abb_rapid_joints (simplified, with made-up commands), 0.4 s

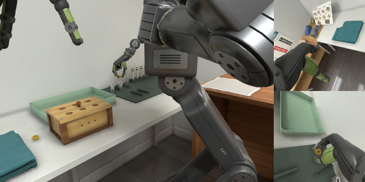R joints 32 100 -62 112 91 -23 -6, 370 -441 886, -1 0 -100, 95 31 -1, 17, tips 15 31 124, 23 62 125, 6 62 125, -10 42 56, -22 42 51. L joints 103 122 -53 128 99 -99 26, 201 480 1175, -1 0 -100, -94 -34 1, 96, tips 15 12 123, 21 -106 124, 4 -106 125, -13 -107 122, -28 -104 102. Torso joints 436. Base. Camera -26 768 1192, 22 -92 -31, -97 -22 -3
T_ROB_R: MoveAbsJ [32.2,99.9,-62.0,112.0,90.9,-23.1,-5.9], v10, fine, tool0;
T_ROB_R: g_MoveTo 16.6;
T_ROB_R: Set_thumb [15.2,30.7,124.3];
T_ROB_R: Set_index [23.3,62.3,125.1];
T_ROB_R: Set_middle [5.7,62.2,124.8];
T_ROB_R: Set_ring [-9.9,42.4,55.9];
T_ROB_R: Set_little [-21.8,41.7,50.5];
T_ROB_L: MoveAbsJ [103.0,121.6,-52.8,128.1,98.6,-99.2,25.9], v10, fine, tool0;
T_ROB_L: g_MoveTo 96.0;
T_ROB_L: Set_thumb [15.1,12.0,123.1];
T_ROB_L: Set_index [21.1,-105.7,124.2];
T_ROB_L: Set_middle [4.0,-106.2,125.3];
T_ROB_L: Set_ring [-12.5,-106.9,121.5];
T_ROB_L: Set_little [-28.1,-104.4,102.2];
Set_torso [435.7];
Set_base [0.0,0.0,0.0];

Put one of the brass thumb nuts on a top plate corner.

T_ROB_R: MoveAbsJ [34.9,88.6,-54.5,117.0,81.4,-36.3,-2.1], v300, fine, tool0;
T_ROB_R: g_MoveTo 1.9;
T_ROB_R: Set_thumb [17.3,49.8,118.0];
T_ROB_R: Set_index [22.8,53.8,122.5];
T_ROB_R: Set_middle [6.1,53.9,121.6];
T_ROB_R: Set_ring [-10.4,41.9,56.5];
T_ROB_R: Set_little [-21.5,41.7,50.4];
Set_base [-0.1,0.0,0.0];
